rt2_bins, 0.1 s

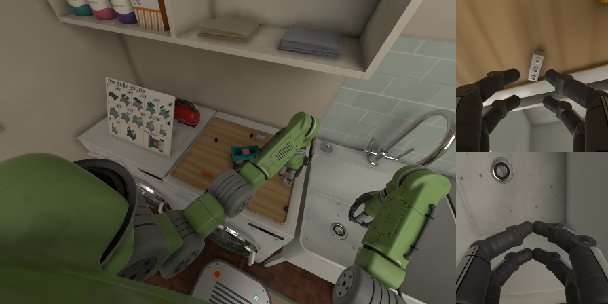R 493 -291 66, 0 0 -100, -100 7 0, 0, tips 18 -5 146, 18 8 146, -18 7 145, -18 -6 145. L 550 -28 80, -6 -14 -99, 96 -30 -1, 28, tips 19 22 147, 18 -22 147, -18 -22 147, -18 22 147. Base. Camera 103 54 684, 57 27 -77, 43 -90 1

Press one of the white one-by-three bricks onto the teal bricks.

0 128 128 128 128 128 128 255 128 128 128 128 128 128 128 128 128 128 128 128 127 125 127 125 128 119 200 128 128 128 128 128 128 128 128 128 128 128 128 128 128 128
